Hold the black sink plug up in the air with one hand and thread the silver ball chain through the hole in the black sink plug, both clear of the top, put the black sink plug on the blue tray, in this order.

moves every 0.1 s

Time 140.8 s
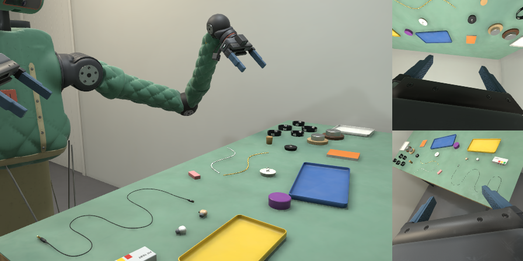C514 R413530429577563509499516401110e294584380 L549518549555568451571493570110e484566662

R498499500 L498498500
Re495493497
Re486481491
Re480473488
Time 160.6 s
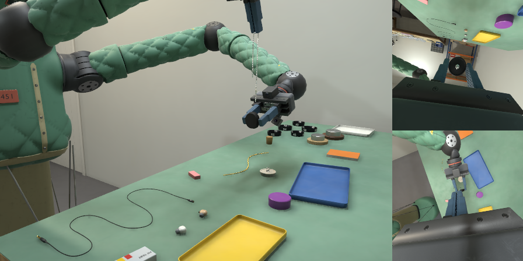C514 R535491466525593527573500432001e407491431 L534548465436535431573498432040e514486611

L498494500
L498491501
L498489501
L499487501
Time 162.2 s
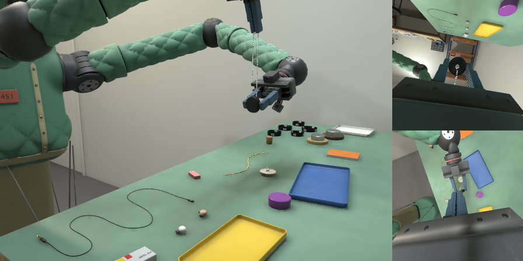C514 R535491466525593527573500432001e407491431 L534537465437535431573498432040e512483612

hold
hold
R498499500
R498500500
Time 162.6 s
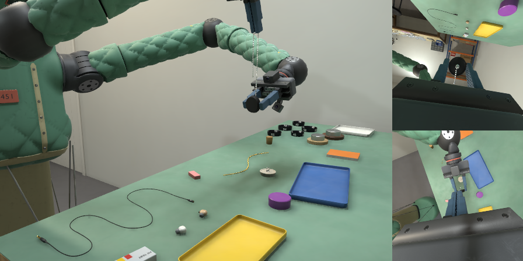C514 R535491466525593527573500432001e407491431 L534537465437535431573498432040e512483612

R497502500
R497503501
R498504501
R498506500
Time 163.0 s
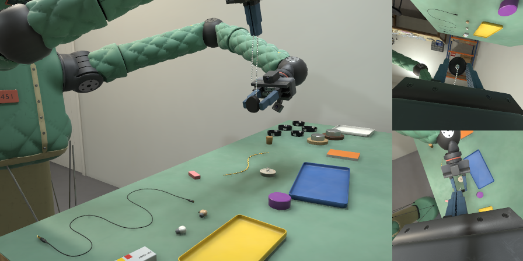C514 R535493467525593527573500432001e407492430 L534537465437535431573498432040e512483612

R498509500 L498498501
R498510500
R498508500
R498505500
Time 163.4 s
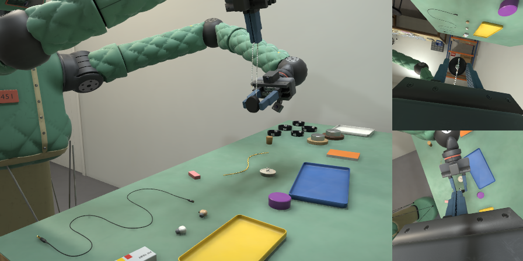C514 R535498466525593527573500432001e406495429 L534537465437535431573498432040e512483613

R498502500
hold
hold
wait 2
R497500500
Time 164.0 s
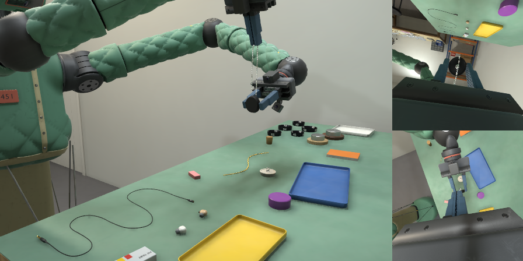C514 R535499466525593527573500432001e406496428 L534537465437535431573498432040e512483613

R496503499
R495508497
R495513496
R495519497
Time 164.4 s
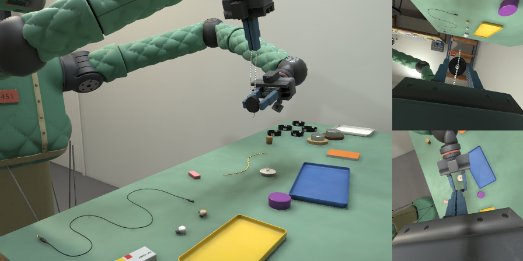C514 R534503465525593527573500432001e405499426 L534537465437535431573498432040e512483613

R496524499
R498527500
R498528500
R498528501
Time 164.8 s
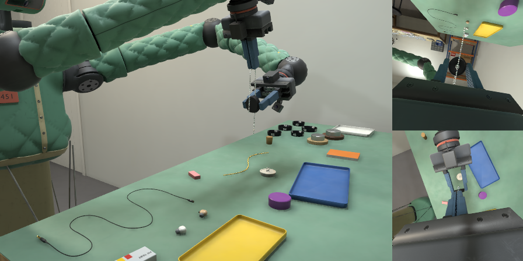C514 R534514465525593527573500432001e404506422 L534537465437535431573498432040e512483613

R498527500
R498525500e505522504
R497523499
R498515500
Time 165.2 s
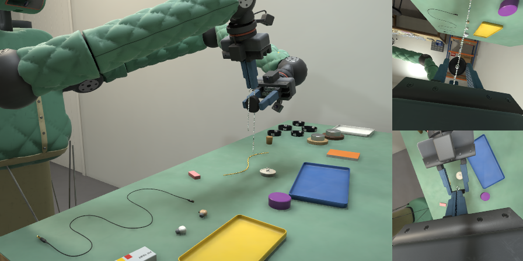C514 R534526465525593527573500432001e403515420 L534537465437535431573498432040e512483613

R498507500
R498502501
hold
R498498500
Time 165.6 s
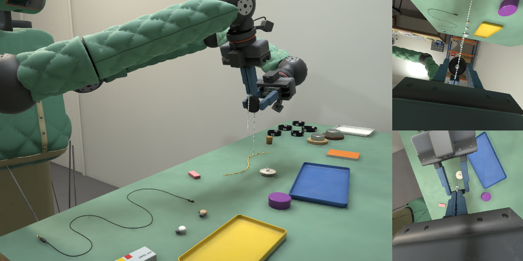C514 R533529465525593527573500432001e403516419 L534537465437535431573498432040e512483613

hold
hold
hold
hold
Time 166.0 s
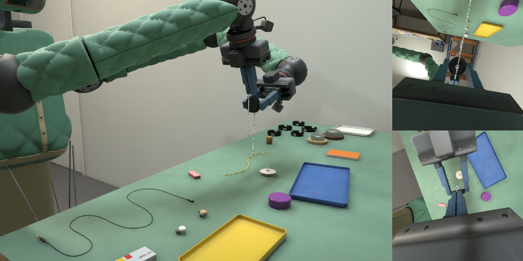C514 R533529465525593527573500432001e403516419 L534537465437535431573498432040e512483613

hold
hold
hold
hold
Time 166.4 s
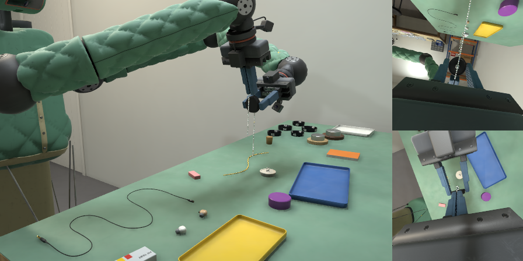C514 R533529465525593527573500432001e403516419 L534537465437535431573498432040e512483613

hold
hold
hold
hold
hold
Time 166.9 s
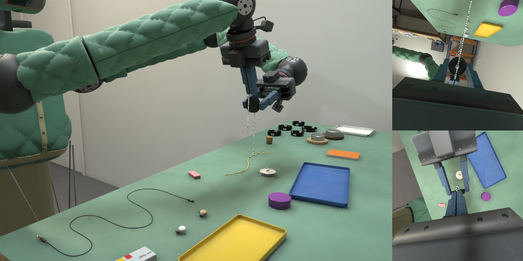C514 R533529465525593527573500432001e403516419 L534537465437535431573498432040e512483613

hold
hold
R498498500500500499529
hold
hold
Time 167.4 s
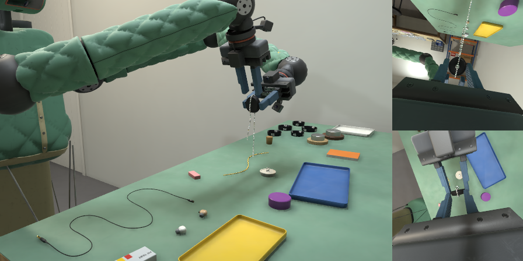C514 R533529464525593527573500432030e402516419 L534537465437535431573498432040e512483613

hold
hold
R498497500
R496495498
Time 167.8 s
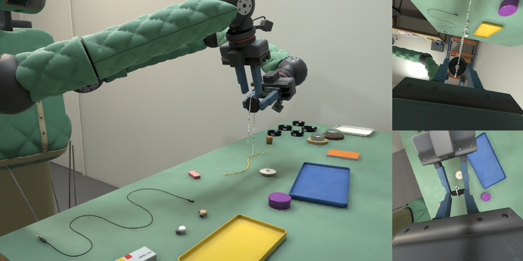C514 R533528464525593527573500432030e402516419 L534537465437535431573498432040e512483613

R492492492
R488488487
R484485479
R480483473
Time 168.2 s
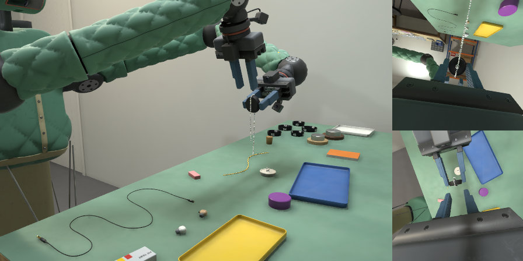C514 R528524457525593527573499432030e399515414 L534537465437535431573498432040e512483613

R479484471
R480486474
R485490480
R490493488
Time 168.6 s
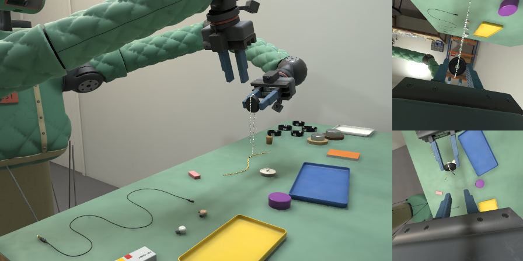C514 R521519447526593527573499432030e392513407 L534537465437535431573498432040e512483613

R494495494
R497497498
hold
hold
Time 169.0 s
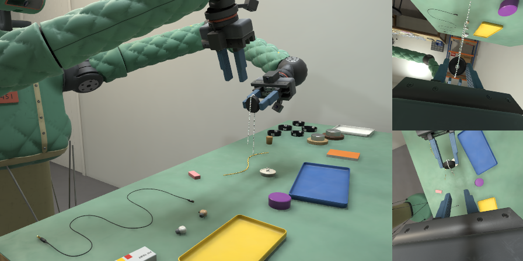C514 R521519446525593527573500432030e391513406 L534537465436535431573498432040e512483613

hold
hold
hold
hold
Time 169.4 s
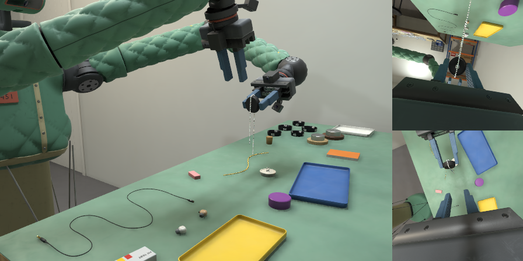C514 R521519446525593527573500432030e391513406 L534537465436535431573498432040e512483613

hold
hold
hold
hold
hold
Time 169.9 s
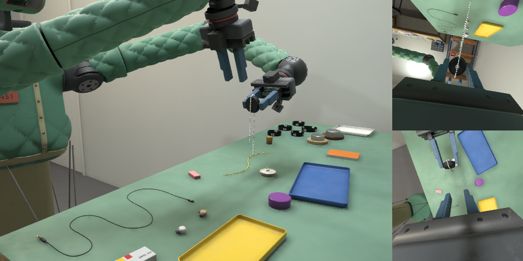C514 R521519446525593527573500432030e391513406 L534537465436535431573498432040e512483613

L499498501501501499500
L499498501502502498500
L499497500503504496500
L499497499505506494500
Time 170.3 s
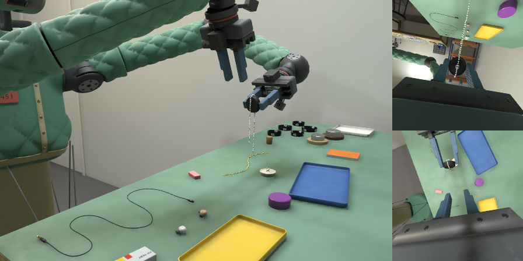C514 R521519446525593527573500432030e391513406 L534537465435540435570497428040e512481611

L499497499507508492500
L499498500508510491500
L501497500508511489500
L502497499509512488500
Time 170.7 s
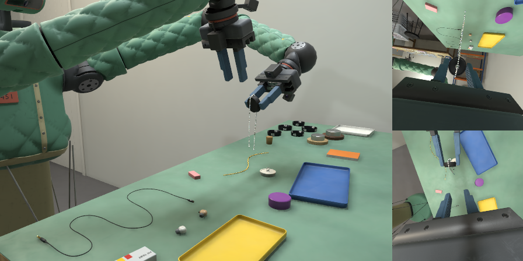C514 R521519446525593527573500432030e391513406 L535537465434556450558497419040e511473602

L502497499509512487500
L502498499508512487500
L504498500507512487500
L505498499507512487500
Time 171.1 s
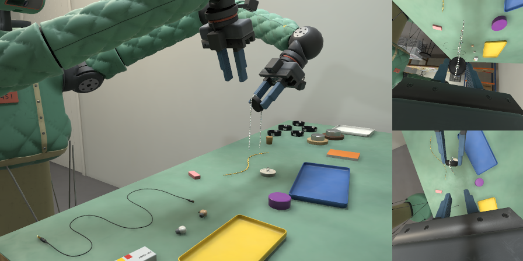C514 R521519446525593527573500432030e391513406 L537537464438573469542497409040e509464590

L507498499506512486500
L507498499506512486500
L508497498505512485500
L509498498504512485500
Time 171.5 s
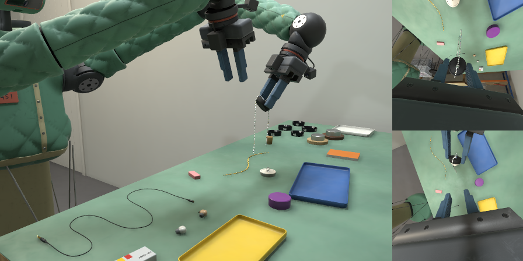C514 R521519446525593527573500432030e391513406 L541537463451586485524497403040e506457581

L511498498503512485500
L512499498503511486500
L514499498503512485500e502505480
L515499498502512484500e504508484
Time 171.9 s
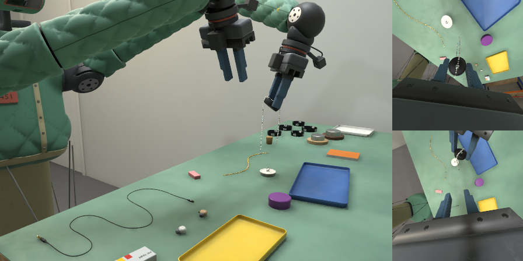C514 R521519446525593527573500432030e391513406 L547537462469595496506498400040e504453574

L517499498501512485500
L517498497500512485500
L518498496499512485500e501503486
L519499497499512485500e507513492
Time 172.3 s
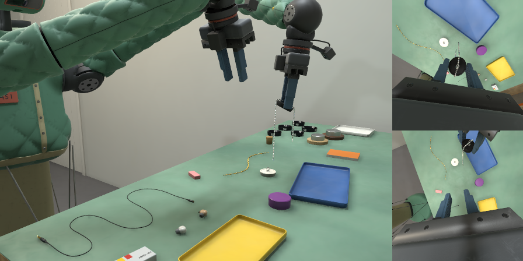C514 R521519446525593527573500432030e391513406 L555537461490600499488498401040e503452572

L522500497498511485500e508514494
L525501497497511485500e505510493
L525499496497512485500e503506492
L525499496497512485500
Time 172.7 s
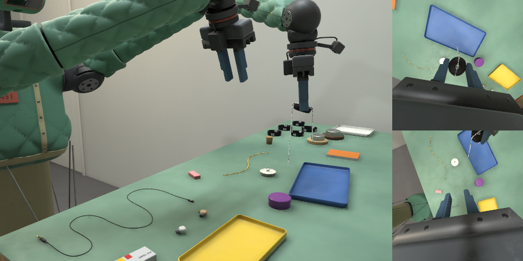C514 R521519446525593527573500432030e391513406 L567538459511599495471499404040e504454574

L525501496496511486500
L524504496495510487500
L520509497496508490500
L516514499497507492500
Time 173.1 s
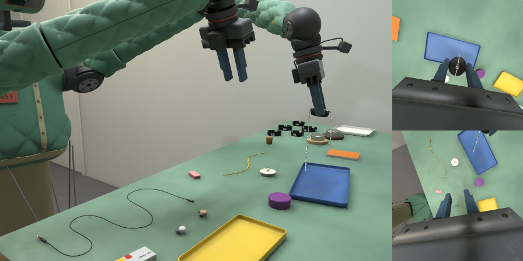C514 R521519446525593527573500432030e391513406 L577542457526596487457499410040e505455575

L511521501498504494500
L506525503499502496500
L504528507
L504529510
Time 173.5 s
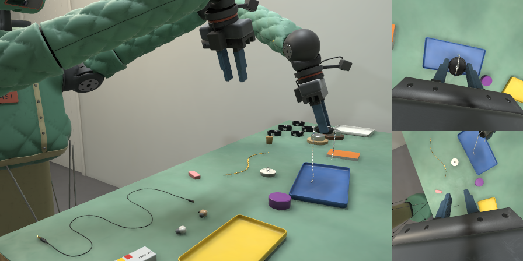C514 R521519446525593527573500432030e391513406 L580554459530594485455500411040e507459576

L504532514
L505532516
L507532518e512526500
L507532518
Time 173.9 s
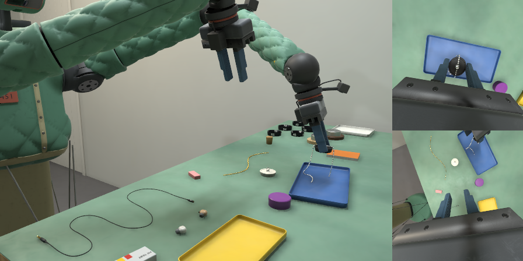C514 R521519446525593527573500432030e391513406 L583569466530594485455500411040e510465578

L507534518e509522495
L506530517e506516491
L505526515e506516492
R498498500 L504521512
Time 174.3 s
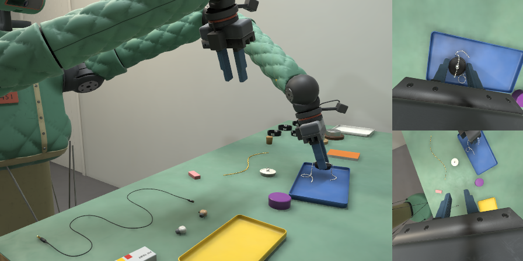C514 R521519446525593527573500432030e391513406 L587582473530594485455500411040e512470580

L502515509
L501509507
L500504504
L499501502
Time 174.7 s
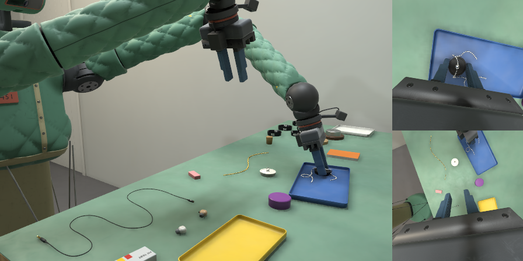C514 R521519446525593527573500432030e391513406 L588587475530594485455500411040e513472580

hold
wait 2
L499498501500500500518
hold
hold
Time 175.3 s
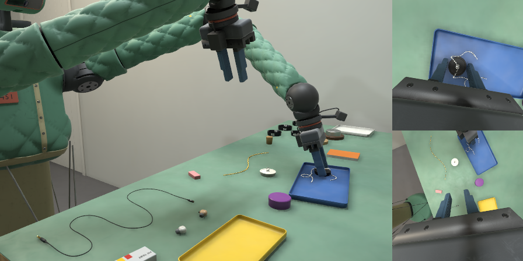C514 R521519446525593527573500432030e391513406 L588587475530594485455500411057e513472580

hold
L498496500
L497493500
L495488502
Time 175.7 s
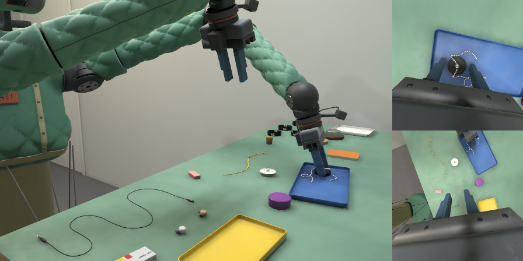C514 R521519446525593527573500432030e391513406 L587585475530594485455500411058e513472581

L493481504
L491472505500500500517
L488465505
L487462505
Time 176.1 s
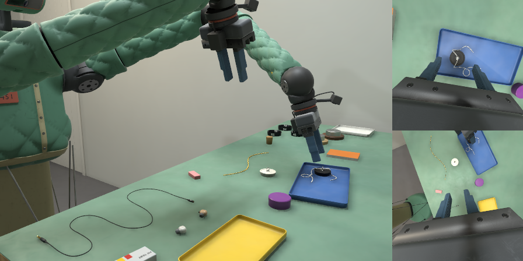C514 R521519446525593527573500432030e391513406 L583574477530594485455500411075e511467586

L488464506
L490471505
L493480503
L496489502
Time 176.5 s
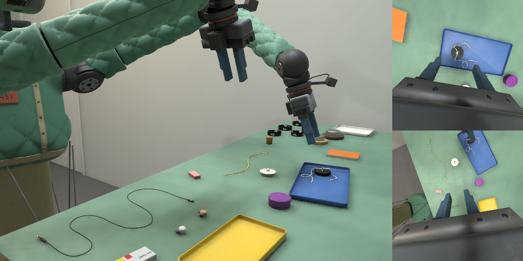C514 R521519446525593527573500432030e391513406 L580563479530594485455500411075e508461591

L497495501
hold
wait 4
L499498500
hold
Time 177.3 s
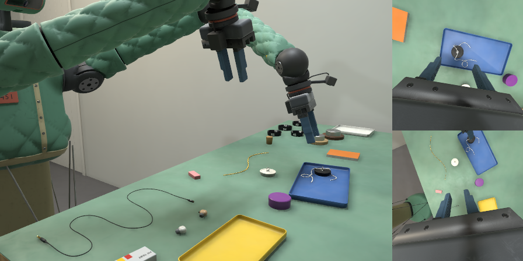C514 R521519446525593527573500432030e391513406 L580563479530594485455500411075e508461592

hold
hold
hold
hold
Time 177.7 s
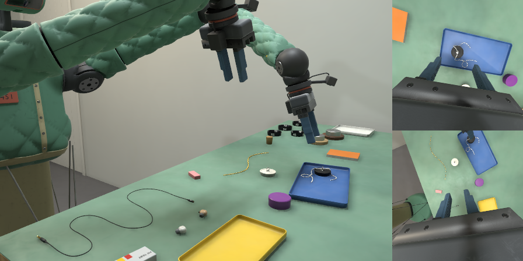C514 R521519446525593527573500432030e391513406 L580563479530594485455500411075e508461592

hold
hold
hold
hold
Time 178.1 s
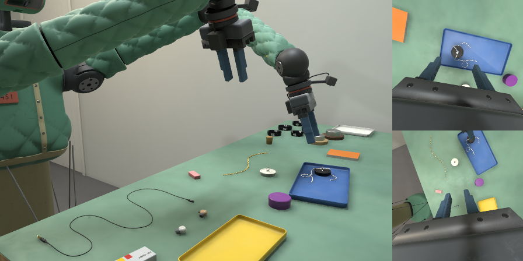C514 R521519446525593527573500432030e391513406 L580563479530594485455500411075e508461592

done
